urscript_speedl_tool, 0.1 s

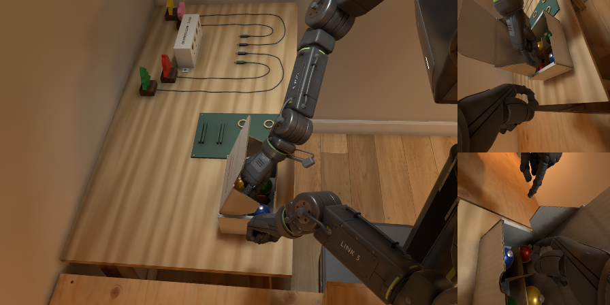R -25 903 592, -20 98 7, -78 -11 -62, 0, tips 27 66 79, 24 92 102, 4 34 54, -9 32 49, -19 31 46. L -12 837 395, -32 85 -41, 59 -16 -79, 0, tips 28 -66 79, 24 -93 102, 5 -34 53, -9 -32 49, -19 -31 46. Base. Camera 983, -8 78 62, 100 10 0

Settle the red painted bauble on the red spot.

speedl(in_tool([0.011, 0.021, 0.040, 0.00, 0.13, 0.46]), a=5) # right
rq_move(255) # right
set_thumb([0.000, 0.000, 0.000]) # right
set_index([0.000, 0.000, 0.000]) # right
set_middle([0.000, 0.000, 0.000]) # right
set_ring([0.000, 0.000, 0.000]) # right
set_little([0.000, 0.000, 0.000]) # right
speedl(in_tool([0.000, 0.000, 0.000, 0.00, 0.00, 0.00]), a=5) # left
rq_move(255) # left
set_thumb([0.000, 0.000, 0.000]) # left
set_index([0.000, 0.000, 0.000]) # left
set_middle([0.000, 0.000, 0.000]) # left
set_ring([0.000, 0.000, 0.000]) # left
set_little([0.000, 0.000, 0.000]) # left
set_base([0.000, 0.000, 0.00])
